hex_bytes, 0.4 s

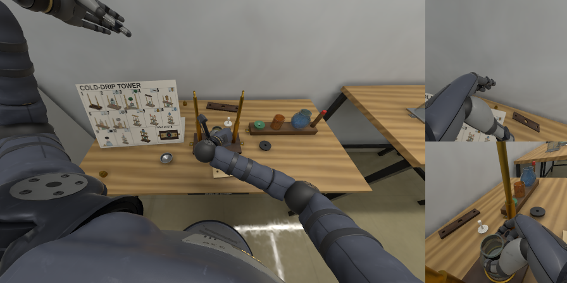R 23 498 428, -25 66 71, 94 0 34, 32, tips 15 15 124, 15 78 125, 6 45 63, -10 42 56, -22 41 51. L -242 118 476, 67 64 38, 49 0 -87, 96, tips 15 12 123, 21 -106 124, 4 -106 125, -13 -107 122, -28 -104 102. Base. Camera 1301, 0 80 60, 100 0 0

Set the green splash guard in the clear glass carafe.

7F97F06D28008008009588007C58008008488008007E28728077EC8577FA7F1836800800800800800800000800800800800800800800800800800800800800800800800800800
